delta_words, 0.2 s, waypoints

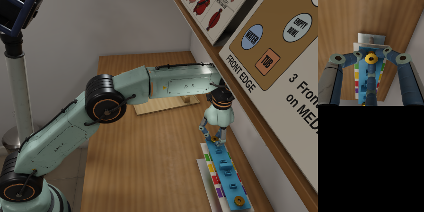R 195 624 613, 0 100 0, 95 0 -30, 22, tips 0 -19 147, 18 8 146, -16 11 146. Base. Camera 756, 0 62 79, 100 0 0

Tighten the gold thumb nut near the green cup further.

R cw 6 close 16t500513493i483493491m515489490 B500500500
